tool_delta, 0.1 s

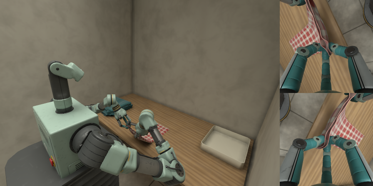R 9 585 741, -15 85 50, 66 -29 69, 1, tips 0 -11 146, 6 3 145, -5 4 144. L -79 586 830, 51 85 -13, -66 29 -69, 2, tips 0 10 146, 7 -5 146, -6 -5 144. Base. Camera 1531, 1 36 93, 100 -2 0

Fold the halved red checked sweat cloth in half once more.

R507503485507500504499t500508496i491495495m508494494 L507497486493500496498t500491495i490507493m507506495 B500500500
